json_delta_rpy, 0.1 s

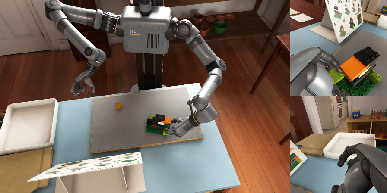R 497 -281 162, 64 21 -74, 31 -95 0, 26, tips 18 17 108, 27 75 109, 6 44 75, -13 40 66. L 576 183 50, -40 -57 -72, -88 45 13, 26, tips 17 -17 124, 26 -74 124, 6 -44 74, -13 -40 67. Base. Camera 1116 147 1029, -59 -10 -80, -12 99 -3

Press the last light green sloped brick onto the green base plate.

{"left": {"grip": 0.28}}
